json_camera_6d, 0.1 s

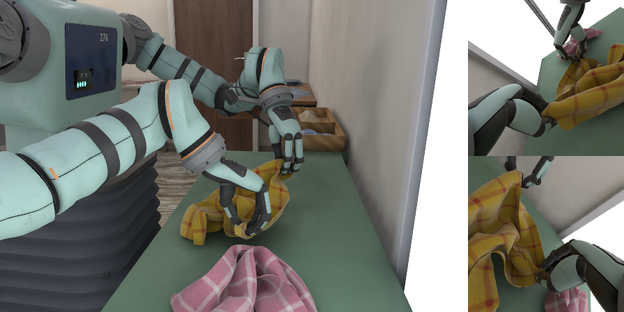R 15 105 525, 2 96 29, 100 0 -6, 0, tips 13 35 102, 18 47 104, 3 47 104. L 93 22 654, 1 96 29, -43 -25 87, 0, tips 14 -35 103, 18 -47 104, 4 -47 104. Base. Camera 297, -1 -96 -29
{"right": {"position": [0.015, 0.105, 0.525], "rotation": [0.056, -0.287, 0.956, 0.998, 0.001, -0.058], "gripper": 0.000, "thumb": [0.013, 0.035, 0.102], "index": [0.018, 0.047, 0.104], "middle": [0.003, 0.047, 0.104]}, "left": {"position": [0.093, 0.022, 0.654], "rotation": [-0.904, 0.133, -0.405, -0.426, -0.255, 0.868], "gripper": 0.000, "thumb": [0.014, -0.035, 0.103], "index": [0.018, -0.047, 0.104], "middle": [0.004, -0.047, 0.104]}, "base": [0.000, 0.000, 0.000]}

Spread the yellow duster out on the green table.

{"right": {"position": [0.012, 0.070, 0.520], "rotation": [-0.024, -0.288, 0.957, 1.000, -0.017, 0.020], "gripper": 0.000, "thumb": [0.015, 0.043, 0.099], "index": [0.018, 0.041, 0.102], "middle": [0.003, 0.046, 0.104]}, "left": {"position": [0.083, -0.007, 0.661], "rotation": [-0.885, 0.142, -0.443, -0.465, -0.249, 0.850], "gripper": 0.000, "thumb": [0.015, -0.044, 0.099], "index": [0.018, -0.040, 0.101], "middle": [0.004, -0.045, 0.103]}, "base": [0.000, 0.000, 0.000]}
